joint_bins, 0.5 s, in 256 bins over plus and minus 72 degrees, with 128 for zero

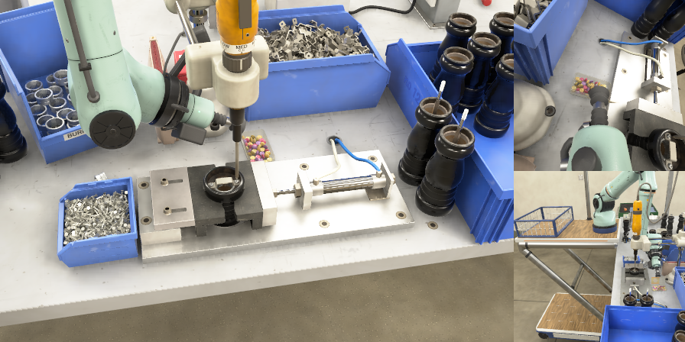R joints 49 53 -7 129 -149 57 -29, 554 -539 55, 4 -86 -52, -80 -34 50, 40. Camera -43 -435 573, 69 -15 -71, -18 -98 3

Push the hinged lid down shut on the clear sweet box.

131 129 128 122 126 123 128 255
